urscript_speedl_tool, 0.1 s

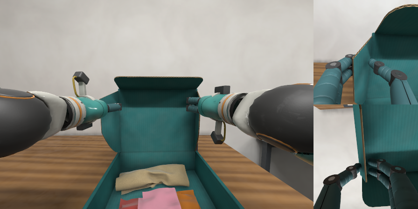R 136 22 349, -6 0 100, -100 -1 -6, 12, tips 0 -16 146, 12 12 146, -12 13 146. L -156 30 349, 5 1 100, 100 0 -5, 10, tips 0 14 146, 12 -13 147, -12 -14 147. Base. Head 0 4. Camera 1104, 0 7 100, 100 0 0

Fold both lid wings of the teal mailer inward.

speedl(in_tool([-0.001, 0.015, -0.003, -0.19, 0.01, 0.00]), a=5) # right
rq_move(255) # right
set_thumb([0.000, 0.015, -0.006]) # right
set_index([0.000, 0.000, 0.000]) # right
set_middle([0.000, 0.000, 0.000]) # right
speedl(in_tool([0.000, 0.018, -0.004, -0.18, -0.01, 0.00]), a=5) # left
rq_move(255) # left
set_thumb([0.000, 0.000, 0.000]) # left
set_index([0.000, 0.009, 0.006]) # left
set_middle([0.000, 0.000, 0.000]) # left
set_base([0.000, 0.000, 0.00])
set_head([0.00, 0.00])
